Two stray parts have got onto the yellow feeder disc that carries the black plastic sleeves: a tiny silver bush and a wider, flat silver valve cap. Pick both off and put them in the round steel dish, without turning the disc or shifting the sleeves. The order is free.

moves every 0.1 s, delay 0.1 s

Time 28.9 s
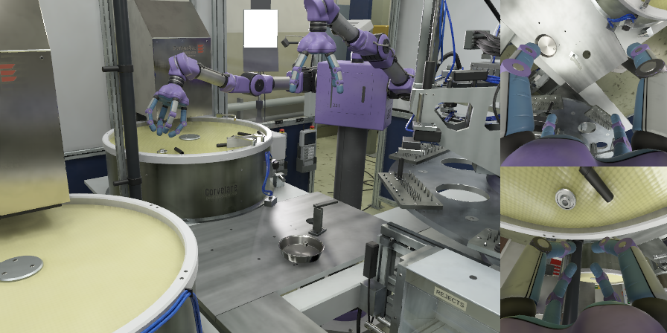C518 R412597653480584450548464420048t500466679i534500679m500533679r466500679 L554551635500600500435500576195t500610679i610500679m500390679r390500679

R488515511498502498500
R494512506498501499500
R497509502
R499505501
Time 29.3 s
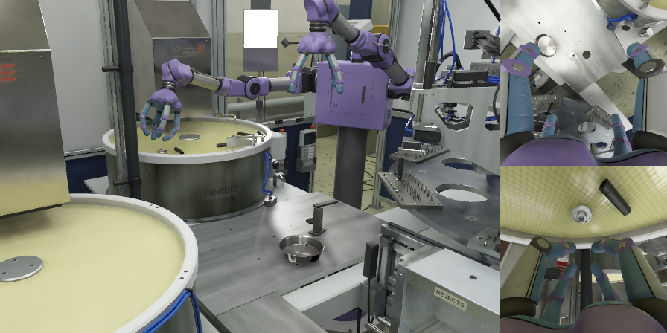C518 R408602657480583447546460420048t500466679i534500679m500533679r466500679 L554551635500600500435500576195t500610679i610500679m500390679r390500679

hold
hold
hold
R499506499t500505500i495500500m500494500r506500500
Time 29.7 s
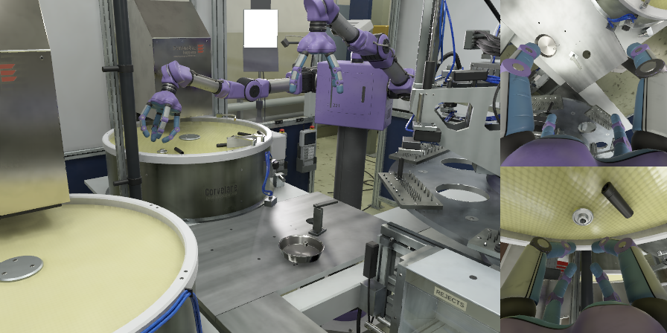C518 R407603657480583447546460420048t500466679i534500679m500533679r466500679 L554551635500600500435500576195t500610679i610500679m500390679r390500679

R499513499
R499517499499500500500i495500500m500494499r506500499
R498517499t500504500i495500500m500496499r505500499
R499517500499500501500t500503499i495500498m500495498r505500498
